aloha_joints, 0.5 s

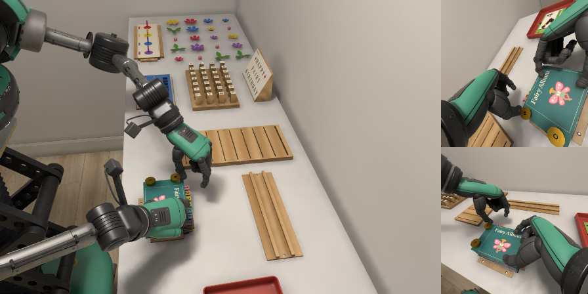R joints 23 78 -35 118 95 -27 26, 460 -188 60, -8 67 -74, 99 12 0, 38, tips 18 10 125, 16 83 125, 6 44 72, -10 41 65, -22 39 58. L joints 72 16 -74 93 40 -69 43, 526 -102 64, 1 -3 -100, -85 53 -3, 25, tips 10 -19 124, 15 -74 125, 6 -43 74, -10 -40 66, -21 -39 60. Torso joints 223. Base. Camera 502 -804 719, 10 78 -62, 99 -11 2
[1.256, 0.272, -1.288, 1.623, 0.699, -1.201, 0.743, 0.26, 0.010, -0.019, 0.124, 0.015, -0.074, 0.125, 0.006, -0.043, 0.074, -0.010, -0.040, 0.066, -0.021, -0.039, 0.060, 0.404, 1.361, -0.613, 2.055, 1.654, -0.471, 0.454, 0.40, 0.018, 0.010, 0.125, 0.016, 0.083, 0.125, 0.006, 0.044, 0.072, -0.010, 0.041, 0.065, -0.022, 0.039, 0.058, 0.223, 0.000, 0.000, 0.000]

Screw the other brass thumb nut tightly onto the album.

[1.241, 0.322, -1.312, 1.755, 0.669, -1.242, 0.821, 0.24, 0.019, -0.020, 0.124, 0.015, -0.074, 0.125, 0.006, -0.043, 0.074, -0.010, -0.041, 0.066, -0.021, -0.039, 0.060, 0.405, 1.355, -0.618, 2.051, 1.644, -0.476, 0.459, 0.39, 0.015, 0.011, 0.125, 0.015, 0.084, 0.125, 0.006, 0.044, 0.072, -0.010, 0.041, 0.065, -0.021, 0.039, 0.057, 0.222, 0.000, 0.000, 0.000]
